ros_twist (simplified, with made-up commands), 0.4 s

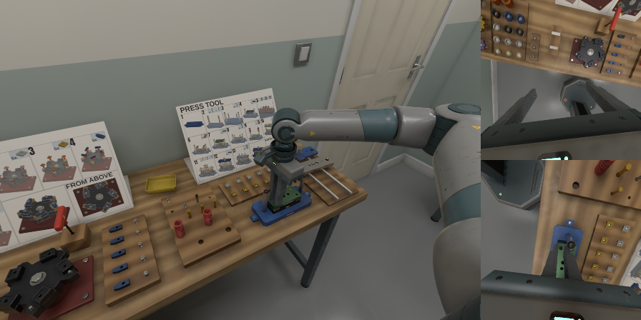R 532 -327 898, 0 0 -100, 99 14 0, 14. L 391 401 1126, 0 0 -100, 41 -91 0, 128. Base. Camera 134 -34 1419, 73 -31 -61, -39 -92 0

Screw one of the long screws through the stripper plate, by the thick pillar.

right_twist: {linear: {x: -0.001, y: -0.002, z: 0.002}, angular: {x: 0.02, y: 0.00, z: 2.08}}
right_gripper: {position: 0.014}
left_twist: {linear: {x: 0.000, y: 0.000, z: 0.000}, angular: {x: 0.00, y: 0.00, z: 0.00}}
left_gripper: {position: 0.128}
cmd_vel: {linear: {x: 0.000, y: 0.000}, angular: {z: 0.000}}
